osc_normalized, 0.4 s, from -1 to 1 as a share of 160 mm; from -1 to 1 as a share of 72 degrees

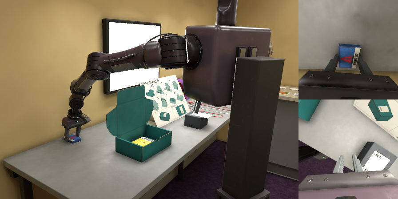R 411 -226 1056, 12 13 -98, 87 -50 3, 24. L 638 420 938, 23 8 -97, -33 94 0, 56. Base. Camera -604 745 1474, 81 -52 -25, -53 -85 3

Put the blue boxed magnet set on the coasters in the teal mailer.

[0.000, 0.000, 0.000, 0.000, 0.000, 0.000, 0.56, -0.003, 0.000, 0.147, 0.000, 0.001, 0.007, 0.10, 0.000, 0.000, 0.000]
